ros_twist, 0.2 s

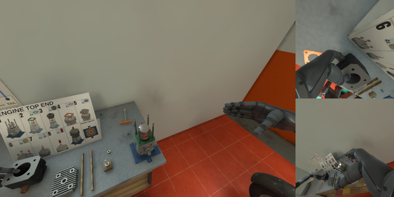R 280 -348 372, 0 98 -18, 100 -1 -6, 96, tips 15 -12 123, 21 106 124, 4 106 125, -13 107 122, -28 104 102. L 355 535 69, 9 -90 -42, 5 -42 91, 40, tips 16 -24 123, 24 -78 125, 7 -79 125, -10 -42 56, -22 -41 51. Base. Camera 77 -9 639, 79 -12 -61, -15 -99 0

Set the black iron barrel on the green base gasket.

right_twist: {linear: {x: 0.000, y: -0.005, z: -0.001}, angular: {x: 0.00, y: 0.00, z: 0.00}}
right_gripper: {position: 0.096}
right_thumb: {thumb_x: 0.000, thumb_y: 0.000, thumb_z: 0.000}
right_index: {index_x: 0.000, index_y: 0.000, index_z: 0.000}
right_middle: {middle_x: 0.000, middle_y: 0.000, middle_z: 0.000}
right_ring: {ring_x: 0.000, ring_y: 0.000, ring_z: 0.000}
right_little: {little_x: 0.000, little_y: 0.000, little_z: 0.000}
left_twist: {linear: {x: -0.002, y: 0.002, z: 0.107}, angular: {x: 0.00, y: 0.00, z: 0.00}}
left_gripper: {position: 0.025}
left_thumb: {thumb_x: 0.005, thumb_y: -0.007, thumb_z: -0.001}
left_index: {index_x: 0.000, index_y: -0.007, index_z: 0.005}
left_middle: {middle_x: -0.005, middle_y: -0.002, middle_z: 0.006}
left_ring: {ring_x: 0.000, ring_y: 0.000, ring_z: 0.000}
left_little: {little_x: 0.000, little_y: 0.000, little_z: 0.000}
cmd_vel: {linear: {x: 0.000, y: 0.000}, angular: {z: 0.00}}
